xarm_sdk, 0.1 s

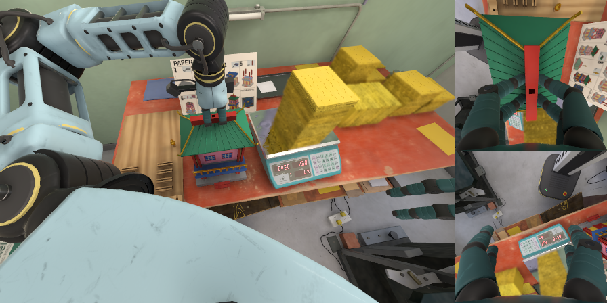R 302 -282 1196, 0 0 -100, -21 98 0, 112, tips 19 -66 131, 19 66 131, -19 66 131, -19 -66 131. L 365 188 1145, 10 6 -99, 82 56 12, 12, tips 18 14 130, 19 -14 130, -19 -14 130, -19 14 130. Base. Head 25 60. Camera 113 28 1466, 45 21 -87, 43 -91 0
right.set_servo_cartesian([301.9, -281.7, 1195.6, 180.0, -0.1, -167.6])
right.set_gripper_position(850)
right.move_thumb(18.6, -65.9, 131.1)
right.move_index(18.6, 65.8, 131.2)
right.move_middle(-18.6, 65.7, 131.2)
right.move_ring(-18.6, -65.7, 131.2)
left.set_servo_cartesian([365.1, 187.9, 1145.2, 173.3, 0.1, 124.4])
left.set_gripper_position(91)
left.move_thumb(18.5, 13.9, 129.6)
left.move_index(18.6, -14.2, 130.0)
left.move_middle(-18.6, -14.0, 129.7)
left.move_ring(-18.6, 14.1, 129.5)
base.move(0.0, 0.0, 0.0)
head.move(25.2, 60.0)

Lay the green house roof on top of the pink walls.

right.set_servo_cartesian([301.8, -281.8, 1195.6, 180.0, -0.1, -167.6])
right.move_thumb(18.6, -65.8, 131.2)
right.move_index(18.6, 65.7, 131.2)
left.set_servo_cartesian([365.0, 188.0, 1138.7, 173.3, 0.1, 124.4])
left.set_gripper_position(0)
left.move_thumb(18.5, -3.8, 121.2)
left.move_index(18.6, 13.2, 114.9)
left.move_middle(-18.6, 12.4, 115.9)
left.move_ring(-18.6, -11.9, 115.2)
base.move(0.1, 0.0, 0.0)
